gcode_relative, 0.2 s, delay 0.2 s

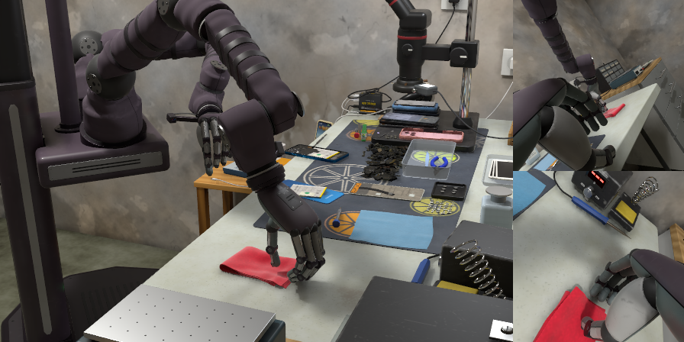R 238 -843 24, -10 13 -99, 61 -78 -16, 31, tips 15 19 140, 21 65 140, 4 65 141, -12 66 136, -27 68 121. L 225 -434 75, -17 -65 -74, 9 74 -67, 30, tips 15 -20 140, 21 -65 141, 4 -65 141, -13 -65 136, -27 -68 121. Camera -153 -1778 564, 32 88 -34, 94 -35 -3

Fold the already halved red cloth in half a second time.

T1 G91 G1 X0.0 Y0.0 Z0.0 A0.0 B0.0 C0.0 S31.9
